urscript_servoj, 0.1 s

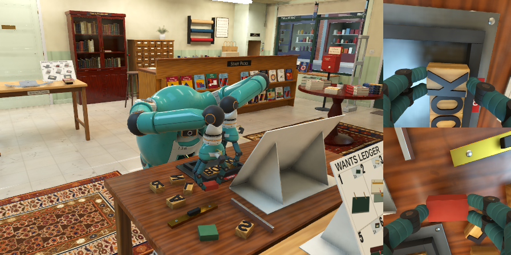R joints 113 58 -63 66 -89 103 -46, 632 -241 59, -1 0 -100, -17 -98 0, 45, tips 0 -31 145, 12 32 147, -12 32 147. L joints 142 35 -98 86 -68 76 77, 510 -47 45, 10 1 -99, 99 3 10, 45, tips 0 32 145, 12 -31 146, -12 -31 146. Torso joints 368. Base. Camera 1309 -785 529, -79 54 -30, 56 83 2
servoj([1.9748, 1.0061, -1.0922, 1.1515, -1.5617, 1.8053, -0.7953]) # right
rq_move(163) # right
set_thumb([0.000, -0.031, 0.145]) # right
set_index([0.012, 0.032, 0.147]) # right
set_middle([-0.012, 0.032, 0.147]) # right
servoj([2.4864, 0.6104, -1.7187, 1.5074, -1.1799, 1.3207, 1.3525]) # left
rq_move(163) # left
set_thumb([0.000, 0.032, 0.145]) # left
set_index([0.012, -0.031, 0.146]) # left
set_middle([-0.012, -0.031, 0.146]) # left
set_torso([0.368])
set_base([0.000, 0.000, 0.0000])

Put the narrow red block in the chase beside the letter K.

servoj([2.0177, 0.9965, -1.0892, 1.1109, -1.5566, 1.8451, -0.8117]) # right
rq_move(193) # right
set_thumb([0.000, -0.014, 0.141]) # right
set_index([0.012, 0.018, 0.144]) # right
set_middle([-0.012, 0.018, 0.144]) # right
servoj([2.4734, 0.6012, -1.7245, 1.5075, -1.1925, 1.3074, 1.3595]) # left
rq_move(193) # left
set_thumb([0.000, 0.015, 0.141]) # left
set_index([0.012, -0.018, 0.144]) # left
set_middle([-0.012, -0.018, 0.144]) # left
